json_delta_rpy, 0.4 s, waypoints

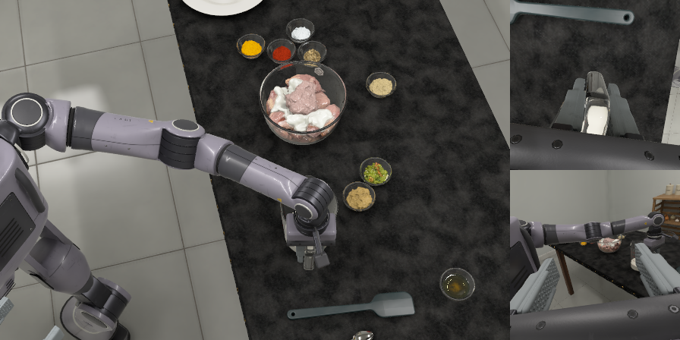R 339 -60 419, -3 100 -7, 100 3 8, 94. L 603 381 106, 5 -9 -99, -86 -52 0, 26. Camera 874 -172 1568, -28 40 -87, 85 52 -4

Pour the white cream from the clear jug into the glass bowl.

{"right": {"position": {"x": -0.5, "y": -0.4, "z": 0.2}}, "left": {"position": {"x": -7.1, "y": 22.6, "z": 73.9}, "rotation": {"roll": -3.3, "pitch": -2.2, "yaw": 3.9}, "grip": 0.00}}
